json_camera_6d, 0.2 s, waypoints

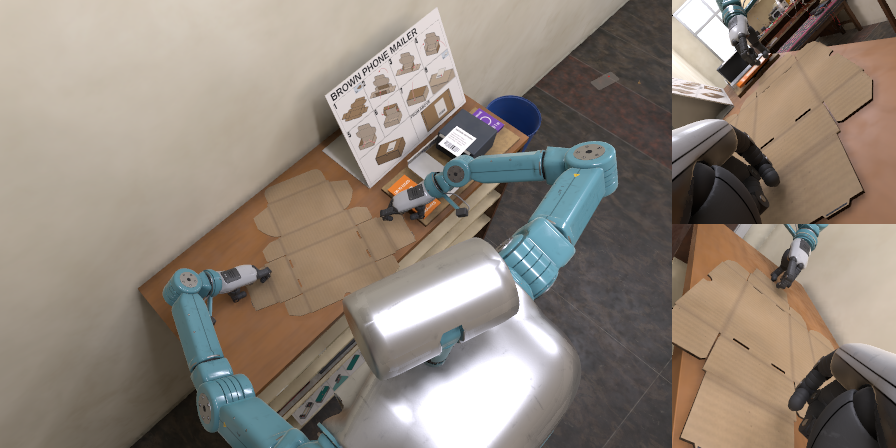R 169 -11 1353, -11 48 87, -99 5 -15, 28, tips 15 17 107, 16 77 108, 6 43 74. L -207 164 1314, 20 38 90, -80 59 -7, 28, tips 16 -17 106, 16 -77 108, 6 -44 74. Base. Camera 1223, -6 -47 -88
{"right": {"position": [0.169, -0.011, 1.353], "rotation": [0.120, 0.874, -0.472, -0.987, 0.053, -0.153], "gripper": 0.028, "thumb": [0.015, 0.017, 0.107], "index": [0.016, 0.077, 0.108], "middle": [0.006, 0.043, 0.074]}, "left": {"position": [-0.207, 0.164, 1.314], "rotation": [0.560, 0.713, -0.422, -0.803, 0.593, -0.065], "gripper": 0.028, "thumb": [0.016, -0.017, 0.106], "index": [0.016, -0.077, 0.108], "middle": [0.006, -0.044, 0.074]}, "base": [0.000, 0.000, 0.000]}

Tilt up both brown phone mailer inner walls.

{"right": {"position": [0.168, -0.016, 1.355], "rotation": [-0.048, 0.884, -0.466, -0.993, -0.094, -0.076], "gripper": 0.028, "thumb": [0.016, 0.017, 0.107], "index": [0.016, 0.077, 0.108], "middle": [0.006, 0.043, 0.075]}, "left": {"position": [-0.207, 0.164, 1.314], "rotation": [0.560, 0.713, -0.422, -0.803, 0.593, -0.065], "gripper": 0.028, "thumb": [0.016, -0.017, 0.107], "index": [0.016, -0.077, 0.108], "middle": [0.006, -0.044, 0.074]}, "base": [0.000, 0.000, 0.000]}
